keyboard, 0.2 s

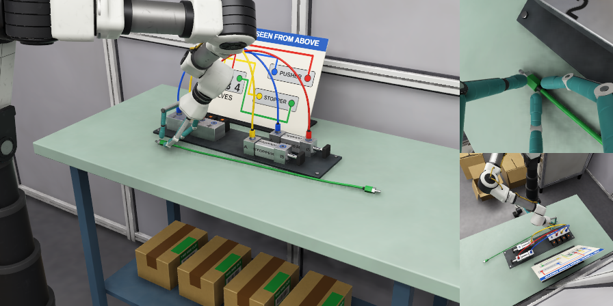R -208 740 1591, -55 78 30, 68 62 -39, 18, tips 0 -20 199, 11 7 200, -12 6 199. Base. Camera 759, -1 44 90, 100 3 0

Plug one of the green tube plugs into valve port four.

> a1 f3 x1
